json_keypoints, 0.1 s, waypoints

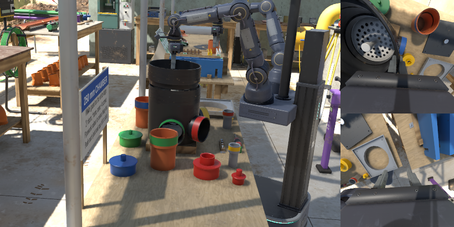R 524 -260 1060, 0 0 -100, 19 -98 0, 54. L 427 436 1032, 1 0 -100, 62 -79 1, 5. Base. Camera -610 2171 1420, 49 -82 -30, -85 -53 4
{"right": {"points": [523.2, -260.4, 1180.2, 516.7, -224.1, 1060.1, 530.4, -296.6, 1060.2]}, "left": {"points": [425.5, 436.3, 1151.9, 434.3, 426.2, 1032.1, 419.0, 445.7, 1031.9]}, "base": [0.0, 0.0, 0.000]}

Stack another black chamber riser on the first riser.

{"right": {"points": [524.3, -259.5, 1179.7, 517.4, -223.5, 1059.6, 530.5, -296.2, 1059.8]}, "left": {"points": [426.5, 435.1, 1139.0, 431.2, 428.0, 1018.8, 418.3, 444.4, 1019.2]}, "base": [0.0, -0.7, -0.001]}
